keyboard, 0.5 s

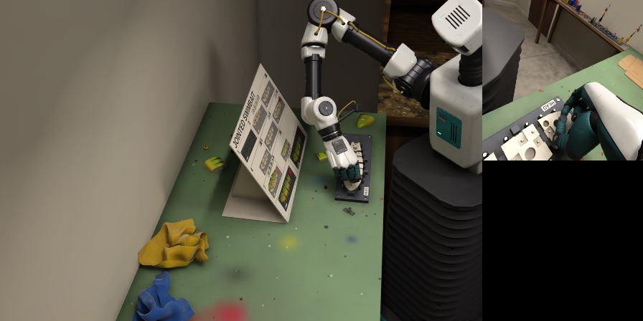R 262 1184 1363, 22 98 0, 29 -7 -95, 3, tips 18 33 106, 18 58 109, 7 44 67, -10 42 59, -21 40 54. Base. Camera 1226, -3 63 78, 100 5 0

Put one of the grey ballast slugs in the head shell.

> f2 x3 middle 0 0 1 little 0 0 1
